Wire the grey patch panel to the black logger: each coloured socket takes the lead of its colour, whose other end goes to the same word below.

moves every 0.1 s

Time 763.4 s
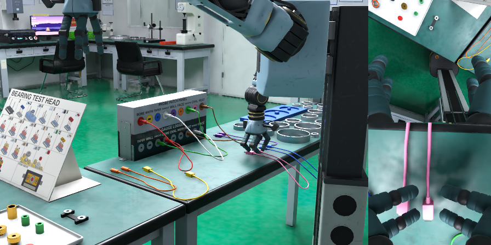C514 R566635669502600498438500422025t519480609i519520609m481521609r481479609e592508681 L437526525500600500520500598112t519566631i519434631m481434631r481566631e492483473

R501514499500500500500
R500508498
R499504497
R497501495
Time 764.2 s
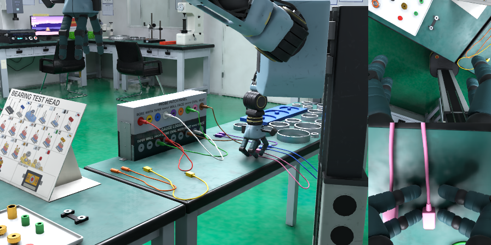C514 R564638667502600498438500422017t519484609i519517609m481517609r481483609e589512682 L437526525500600500520500598112t519566631i519434631m481434631r481566631e492483473

R500504498t500505500i500495500m500495500r500505500
Rt500505500i500495500m500495500r500505500
Rt500505500i500495500m500501501r500499501
Rt500505500i500495500
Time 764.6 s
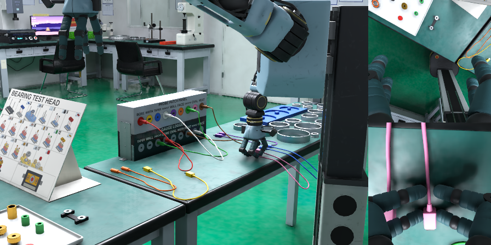C514 R564638667502600498438500422006t519490609i519511609m481515608r481485608e589513682 L437526525500600500520500598112t519566631i519434631m481434631r481566631e492483473

Rt500505500i500495500
Rt500505500i500495500
Rt500505500i500495500
Rt500505500i500495500
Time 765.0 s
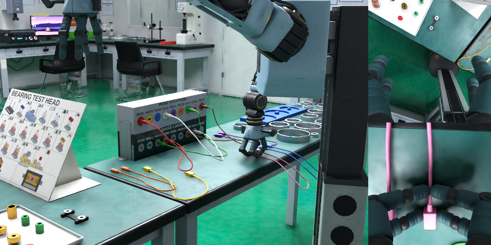C514 R564638667502600498438500422000t519494610i519508610m481516608r481485608e589513682 L437526525500600500520500598112t519566631i519434631m481434631r481566631e492483473

Rt500503497i500495496m500495498r500505498
Rt500509491i500485487m500485489r500515489
Rt500514485i500478477m500478480r500522480
Rt500515485i500478476m500478479r500522479
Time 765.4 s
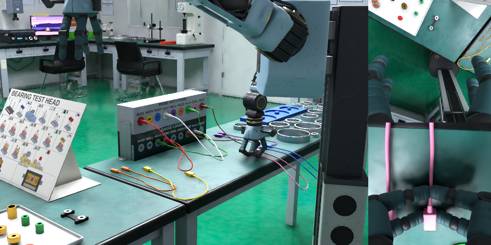C514 R564639667502600498438500422000t519496607i519505608m481513607r481487607e589513682 L437526525500600500520500598112t519566631i519434631m481434631r481566631e492483473

Ri500479477m500478480r500521480
Rt500514487i500480478r500521481
hold
R501499500m500479481
R502490499
R503477498
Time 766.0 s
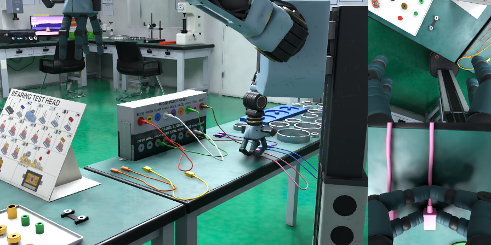C514 R564637667502600498438500422000t519496607i519505607m481513607r481487607e589513682 L437526525500600500520500598112t519566631i519434631m481434631r481566631e492483473

R504459497500498500500e520466491
R503446497500495501500e525456485
R496439497500493501500e526452481
R486439499500492501500
